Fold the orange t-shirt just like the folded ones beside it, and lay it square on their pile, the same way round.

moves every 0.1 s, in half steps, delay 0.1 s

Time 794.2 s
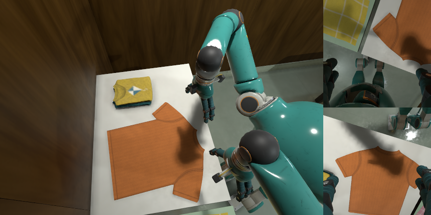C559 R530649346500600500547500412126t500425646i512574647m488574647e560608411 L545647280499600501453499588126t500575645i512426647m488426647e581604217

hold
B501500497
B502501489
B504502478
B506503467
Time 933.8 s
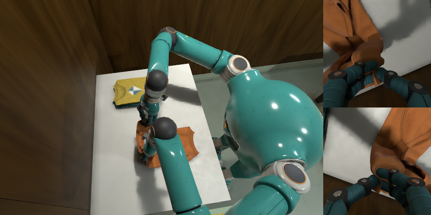C559 R476670339472595488563508423000t500495642i512507645m488508645e501631419 L480670305470595505458491410000t500506642i512493644m488492644e525627234

R474500495 L472500496 B486500499
R471500494 L472500496 B485500499
R468500494 L471500494 B484500499
R468500494 L470500493 B484500499
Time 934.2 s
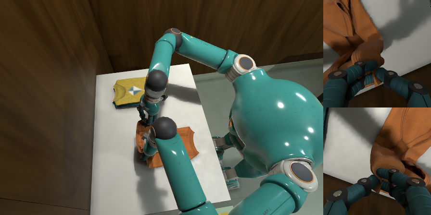C559 R475670339473595488563508423000t500495642i512507645m488508645e506632418 L480670305470595505457491410000t500506642i512493644m488492644e529628237

R471500494 L468500494 B484500499
R468500494 L468500494 B484500499
R468500494 L469500495 B484500499
R468500494 L468500494 B484500498
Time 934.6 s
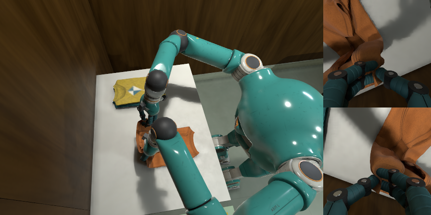C559 R476670339473595488563508422000t500495642i512507645m488508645e512633416 L480670305470595505457492410000t500506642i512493644m488492644e535629240

R469500495 L470500493 B484500498
R471500494 L471500494500498500500 B485500499
R471500494498498501500 L472500496 B486500499
R471500494 L474500495 B487500499
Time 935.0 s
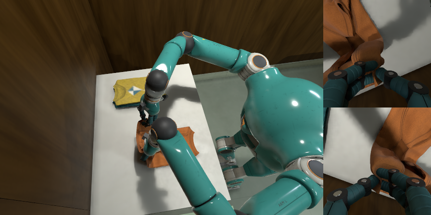C559 R476670339473595488562508422000t500495642i512507645m488508645e518634414 L480670305471595505457492410000t500506642i512493644m488492644e540630243

R476500496 L476500496 B487500499
R478500495 L479500496 B488500499
R481500495501500502500 L482500497 B490500499
R484500496 L482500497 B492500500
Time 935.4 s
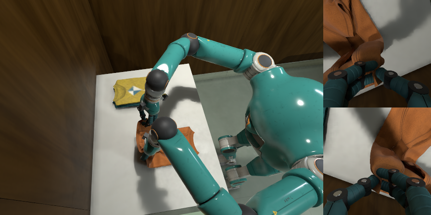C559 R476670340472595488563508423000t500495642i512507645m488508645e523634412 L480670305471595505457492410000t500506642i512493644m488492644e544631246

R485500498 L484502496 B493500500
R487500498 L489502497 B494500500
R492498498 L493500500 B496500499
B497500500
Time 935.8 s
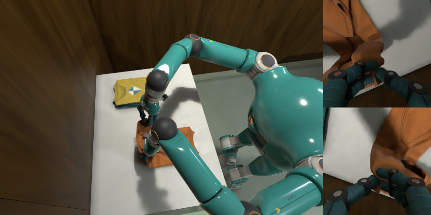C559 R476670340472595488563509423000t500495642i512507645m488508645e526634410 L480670305470595505457492410000t500506642i512493644m488492644e546631248

R497502499 L497500499
hold
R500500500
hold
hold
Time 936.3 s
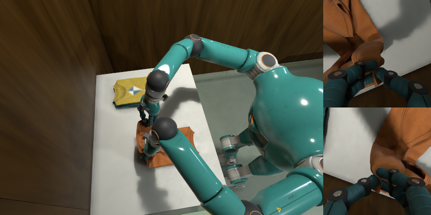C559 R476670339472595488563509423000t500495642i512507645m488508645e527634410 L480670305470595505457492410000t500506642i512493644m488492644e547631249

hold
R500500500
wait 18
R505504501 L504504500
R510508501499500503500 L510510501499500503500
R515514502499500505500 L515514502500500504500
R521520504499500505500 L521518504499500505500
R526524505499500505500 L528524504500500507500
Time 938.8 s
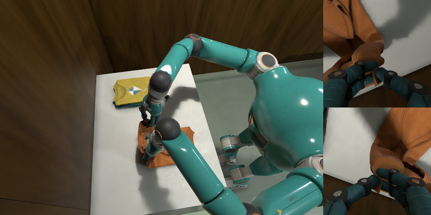C559 R478672340470595487563510423000t500495642i512507645m488508645e527635412 L482672305469595505457491410000t500506642i512493644m488492644e547632247

R531526505500500507500 L531528505500500507500
R534530505501500509500 L534530503500500507500
R536532506498500508500 L535532504501500509500
R536534506498500508500 L538534505499500510500
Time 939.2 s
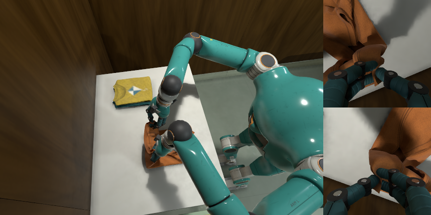C559 R485679341464592487562513423000t500495642i512507645m488508645e528638420 L490679306462592504458487410000t500506642i512493644m488492644e550635240

R536534506500500507500 L536534506498500508500
R537532503500500507500 L535532504498500508500
R536534506499500510500 L537532503500500507500
R536532506499500510500 L536532506501500509500
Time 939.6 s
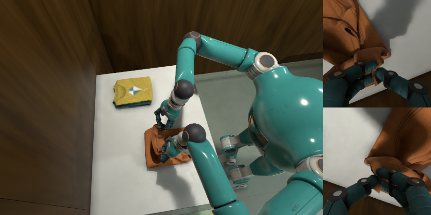C559 R493686342458589486561517422000t500495642i512507645m488508645e529642424 L497686308456590503459483410000t500506642i512493644m488492644e552637236

R536532506498500508500 L536532506499500510500
R535532504498500508500 L535534504498500508500
R536534506501500509500e501512509 L535532504498500508500e499508494
R535532504501500509500e500508504 L535532504498500508500e498508497
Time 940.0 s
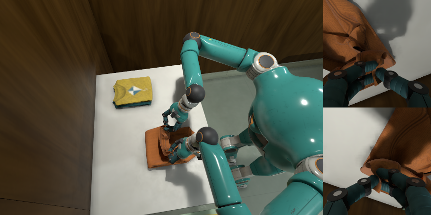C559 R500692343452586485559520422000t500495642i512507645m488508645e530644426 L504692309450587503461480410000t500506642i512493644m488492644e552640235

R533528504500500507500 L533528504500500507500e497510499
R528526504499500505500 L528526504500500507500
R524522504499500505500 L523520503500500507500
R516516504500500504500 L518516503
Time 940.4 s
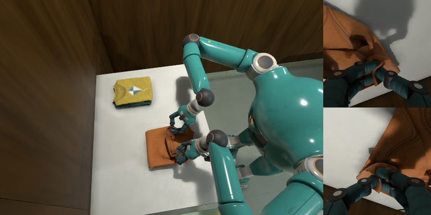C559 R507699344447583485558523422000t500495642i512507645m488508645e530647427 L511699309445583502462477410000t500506642i512493644m488492644e552642235

R513512502499500503500 L513512502499500503500
L505506501
hold
R500500500 L500500500
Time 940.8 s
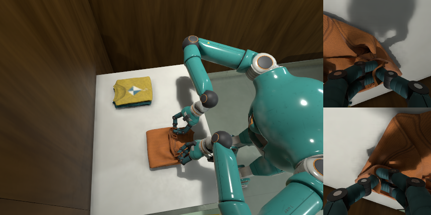C559 R509701344444582484557524422000t500495642i512507645m488508645e530649427 L514701310442582502463476411000t500506642i512493644m488492644e551644235

hold
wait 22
R503496501 L503496501500502500500
R505492501503498501500 L505492501
R508486502503496501500 L508486502497502499500
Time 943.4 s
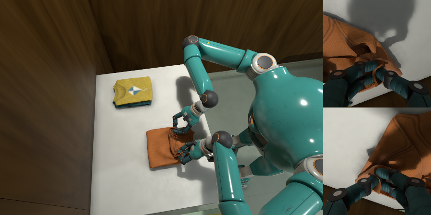C559 R510701345444582484558524422000t500495642i512507645m488508645e530649427 L514701310443582502462476411000t500506642i512493644m488492644e551644235

R513484502503496498500 L510484501496504498500
R514486503503496498500 L513486502496504498500
R515488502504496500500 L513488502497504499500
R514492503504496500500e501488497 L513492502496504498500
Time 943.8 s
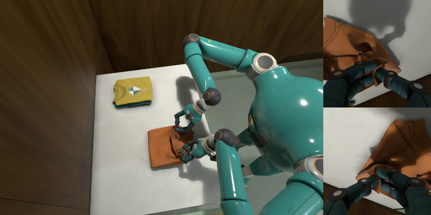C559 R513697345445582485560526425000t500495642i512507645m488508645e530646427 L517697311444583502459474413000t500506642i512493644m488492644e551641236

R514496503503496498500e502488499 L511496503496504498500
R514500503e501494502 L511500503
R514506503502498499500e500498500 L513506502498502497500
R514510503503496498500 L512508500498502497500
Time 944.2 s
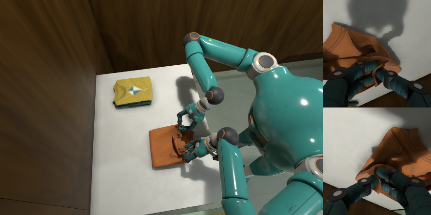C559 R516697346446583485562527426000t500495642i512507645m488508645e530645427 L519697311445583502457473414000t500506642i512493644m488492644e551640236

R515512502 L512512500498504497500
R513516502501498497500 L510516501
R511518503501498497500 L510518501501502497500
R508516502 L508516502
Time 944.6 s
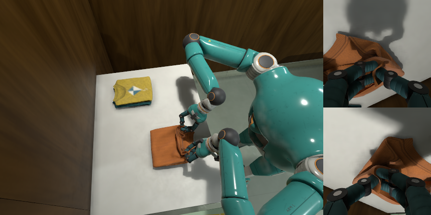C559 R519701347448584485564527428000t500495642i512507645m488508645e530646427 L522700311447585502454473415000t500506642i512493644m488492644e551642236

R507512500501500497500 L505512501499500498500
hold
R501502502 L500502500
hold
hold
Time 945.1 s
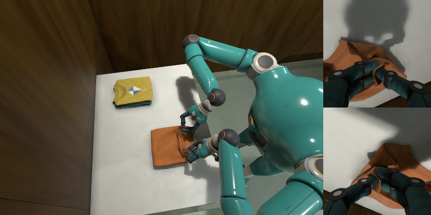C559 R520702347449585486565527429000t500495642i512507645m488508645e530647427 L523702311448585502454473415000t500506642i512493644m488492644e550643237

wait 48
R498502501t500514492i500488494m500487494 L500502500t500487494i500510496m500511496
R499502503t500505498i500496498m500495498 Lt500497499i500502499m500503499
R499502503502500499500t500490502i500509501m500507501 L502504499501502497500t500510503i500491502m500492502
R499502503501500497500t500489503i500508502 L501504497t500511503i500491502m500492502
R501502502t500481503i500516502m500515501 L501502497t500518503i500484502m500485502
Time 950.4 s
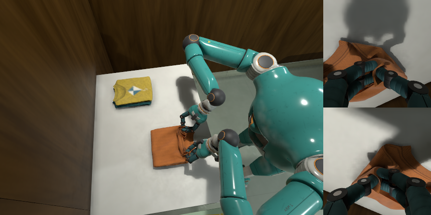C559 R519703347450585486565527429000t500494643i512508645m488509645e530648427 L523703311448586502453474416000t500508642i512492645m488491645e551643236

R502502503501500497500t500492502i500507501m500507501 L502502499499500498500t500508502i500493501m500493501
R502502503t500490501i500510501m500510501 L502502496501500497500t500509501i500491501m500491501
R501502502t500497500i500503500m500504500 Lt500504500i500496500m500496500
R503502501499500498500t500493500i500507500m500507500 L502500496501500497500t500507500i500493500m500493500
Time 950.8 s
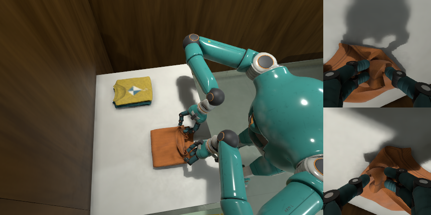C559 R520703348451586486565526429024t500479646i512520647m488520646e530648428 L523703311450586502453475416025t500522646i512480646m488480647e551643236

R504500502501500497500m500505500 L503500498
R505498501501498495500 L506500499499500494500
R508498502501496490500 L508498498501502490500t500501500
R512500504502498487500 L513498499500502488500
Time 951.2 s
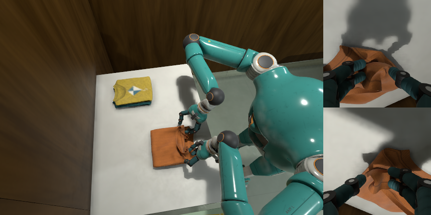C559 R521703348453587486566524429036t500473646i512526647m488526647e531647429 L524703310452588502452476416038t500528646i512473647m488473647e552643235

R516500504504498488500 L521500499499502487500e502488496
R520498502504496488500 L523498500500504488500
R523498503502496487500 L525498499500504488500
R524498504502498487500 L529498501499502487500
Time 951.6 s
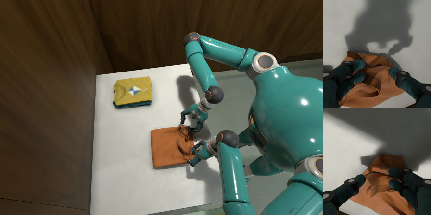C559 R524703349462592487570520431037t500472646i512527647m488527647e531646429 L528703310460592503448481417038t500528646i512473647m488473647e553641234

R522498505504498488500 L527498502500502488500
R521498504504498488500 L523498503502502487500
R518496503502498487500 L521496499501502486500
R513496502502496487500 L516496500500504488500
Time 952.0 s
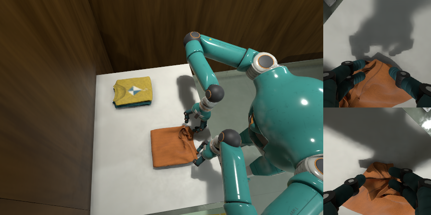C559 R530703350471595489573515433037t500472646i512527647m488527647e531646429 L534703310469595504445486418038t500528646i512473647m488473647e553641234

R510496501503496489500 L511496503500504488500
R505492501504492491500 L505492501498508489500
R503484501505488492500e502482499 L502484499497512490500
R500474500505486492500 L500474500498514492500
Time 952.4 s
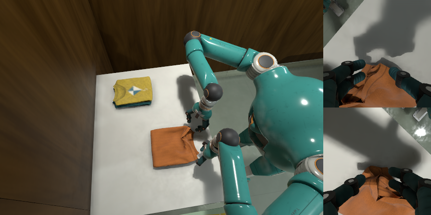C559 R532702350479597490576510436037t500472646i512527647m488527647e531645430 L537701311478597505441491420038t500528646i512473647m488473647e553640233

R500466500505486492500 L501464502498514492500
R500460500505486492500 L500460500498514492500
R500460500505486492500 L500460500498514492500e505474504
R500474500 L500474500
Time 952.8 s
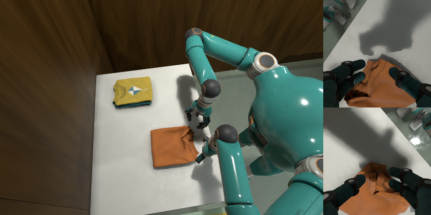C559 R532693350487599492584507446037t500472646i512527647m488527647e532639429 L537693311485599505431493428038t500528646i512473647m488473647e554635234

L500492500499502498500
R499498498500498500500
hold
hold
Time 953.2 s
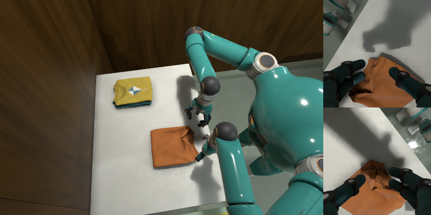C559 R532691350488599492586506449037t500472646i512527647m488527647e532639429 L538691311487599505429494430038t500528646i512473647m488473647e554634234

R493502500500498500500 L492500498499504498500
R485502498501494497500 L483500499500508496500
R474502495503488493500 L473500498499512494500
R465500493503484493500 L465502496499516494500
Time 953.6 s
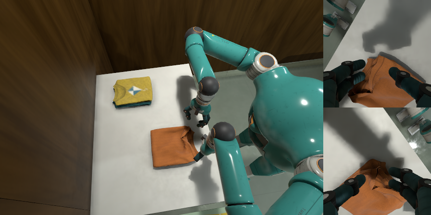C559 R530691350490599492587505452037t500472646i512527647m488527647e531640428 L535691310489599505426495433038t500528646i512473647m488473647e554635234

R456502494502480492500 L457502495499520491500
R450502491504476491500 L450502495500524488500
R444502489504474488500 L444502496499526487500
R442504486504472488500 L441504496499528487500
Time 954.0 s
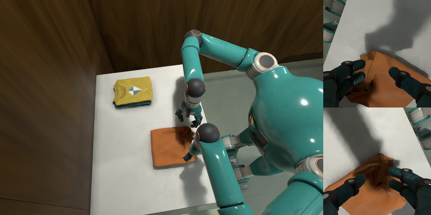C559 R522692348497600494593500464037t500472646i512527647m488527647e530642426 L527691309496600505417500444038t500528646i512473647m488473647e552637236

R442504486504472488500 L440506497497528488500
R441504484505474490500 L441506499498526489500
R440506482502478492500 L439506500502524492500
R440508482496480493500 L436508499505520492500
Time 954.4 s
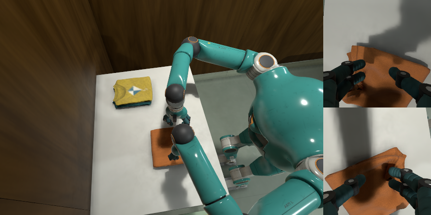C559 R509692345508600498598492484037t500472646i512527647m488527647e527644417 L514692309508600504408509462038t500528646i512473647m488473647e547641243

R437512482494482494500 L436510502506516494500
R434514479494484494500 L434514503507514496500
R436518480494486494500 L436518502507514496500
R439520481494486494500 L438520502507516496500
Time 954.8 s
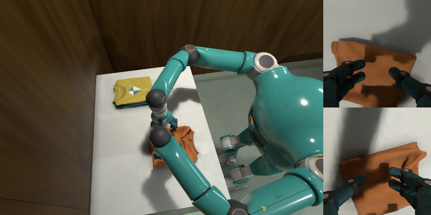C559 R496695341515599496599485498038t500472646i512527647m488527647e524647407 L500694309514599507405515475038t500528646i512473647m488473647e543644251

R448522484495486496500 L447520504507516496500
R459522487495486496500 L455522504507514496500
R470522490496492498500 L469524500504508500500
R480522494498496501500 L480522498
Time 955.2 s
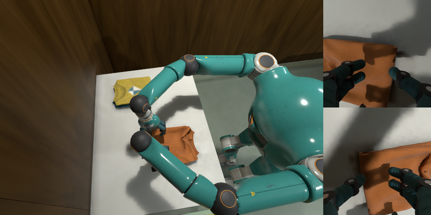C559 R485699337521598494597480510038t500472646i512527647m488527647e523650395 L488699309520597510403521487038t500528646i512473647m488473647e539648263

R487520498 L488518500
R493516500500500500500 L492514502500500500500
L496508500
R499502498
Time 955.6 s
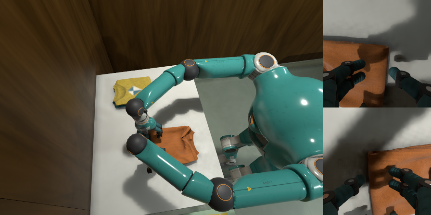C559 R482703336521598494597480512038t500472646i512527647m488527647e524652391 L485703309520597511403521488038t500528646i512473647m488473647e538650266

hold
L500500500
hold
R500504500 L500504500
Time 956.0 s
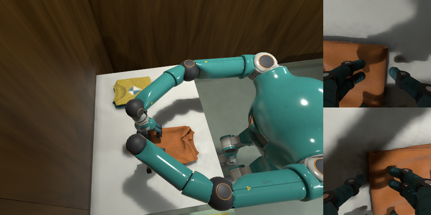C559 R481704336521598494597479512038t500472646i512527647m488527647e524652391 L485703309520597511403521488038t500528646i512473647m488473647e538650266

R500508500 L500510500
R501514502 L498516501
R501520502 L498518501
R501522502 L498520501
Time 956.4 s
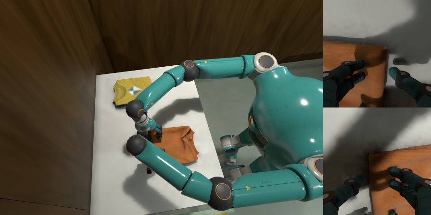C559 R482706337521598494597480512038t500472646i512527647m488527647e523654391 L485706309520597511403521488038t500528646i512473647m488473647e538652267

R500520500 L497520499
R500516500 L497516499
R500510500 L498510501
L501506502
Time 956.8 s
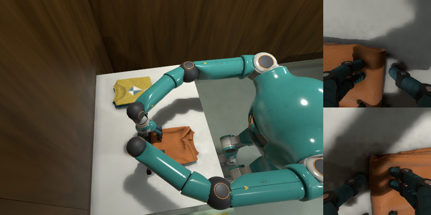C559 R482710337521598494597480512037t500472646i512527647m488527647e523655391 L484710309520597511403521488039t500528646i512472647m488473647e538654267

R500502500
L500502500i500501500
Rt500499500
Rt500501500i500499500m500499500 Lm500501500
R503504501t500504499i500497499m500497499 Lt500495499i500503499m500504499
R505504501t500509498i500493499m500494499 L503504501t500490497i500507498m500508498
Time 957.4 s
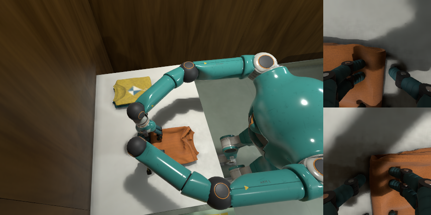C559 R482710337521598494597480512037t500472646i512527647m488526647e523655391 L484710309519598511403521488038t500528645i512473647m488473647e538654267

R505504501t500516495i500488497m500488497 L504504500t500483495i500513497m500513497
R504504500t500516495i500487497m500488497 L504502500t500483494i500514496m500514496
R503502501t500520492i500483495m500483495 L504502500t500481492i500517495m500517495
R503502501t500514495 Lt500486494i500514496m500514496
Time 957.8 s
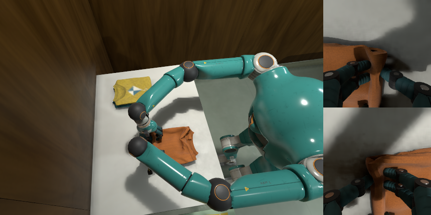C559 R483711337521598494597479512011t500488641i512516644m488516644e523656393 L485711309519597511403521488010t500511640i512484643m488485644e538654266

R503502501t500509498m500491498 L503502501t500492498i500509498m500509498
R503502501t500505500i500493499m500493499 L504502500t500495500i500507499m500507499
R504504502t500504499i500494499m500494499 L504502500t500496500i500506499m500506499
R505504501t500503499i500495499m500495499 L504504500t500497500i500504500m500505499
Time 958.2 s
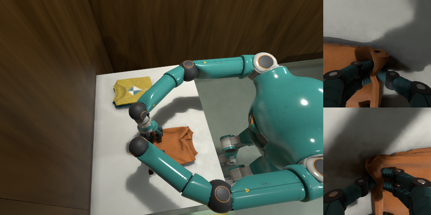C559 R483710337521598494597480512005t500491642i512513644m488513645e523656393 L486711309519598511403521488002t500508640i512489643m488489644e539654265

Rt500501501i500497500m500497500 L503504501t500499501i500502500m500503499
Rt500499501i500499500m500499500 Lt500502502i500500501m500501500
Rt500498502i500500501m500500501 Lt500503502i500499501m500500501
Lt500503502m500499501
Rt500499501i500501501m500501501 Lt500503502i500498501m500499501
Lt500503502
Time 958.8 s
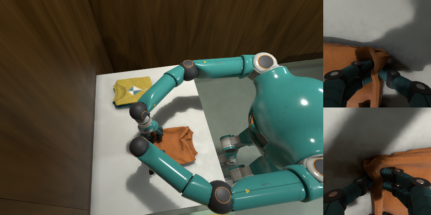C559 R484710337521598494597480512009t500487644i512513645m488513646e523656394 L486711309519598511403521488006t500512644i512488645m488488645e539654264

Rt500499500 Li500498501
Lm500499501
Rt500499500i500501501
Lt500501500i500498501
Rm500501500
Lm500499500
hold
Rt500502500i500500501m500499500
R503504501t500505498i500497499m500497499 L503504501
R504504500t500511496i500493498m500493498 L505504501t500496501i500502502m500504501
R504504500t500517492i500488495m500487495
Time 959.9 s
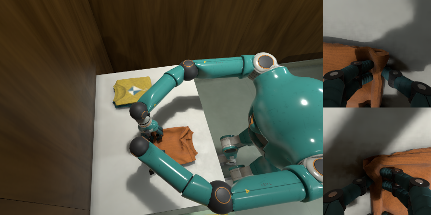C559 R484710337521598494597480512008t500487644i512512645m488513646e523656394 L487711310519598511403521488011t500515645i512487645m488487646e539654264

Rt500521489i500485493m500484493 L503504501i500502501
Rt500520490i500485494 L503504501t500494500i500504501m500506500
Lt500493499i500505500m500507499
Lt500498499m500507499
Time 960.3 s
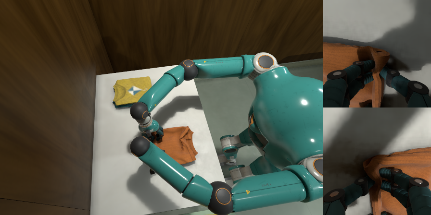C559 R485710337521598494597480512004t500490643i512510645m488510645e523656395 L487710310519598511403521488004t500512647i512490647m488490648e539654264

Li500506500m500508499
Lt500494497i500504498m500506497
Lt500483493i500510495m500512494
R500504500 Lt500475487i500516491m500518490
Lt500473485i500519490m500520489
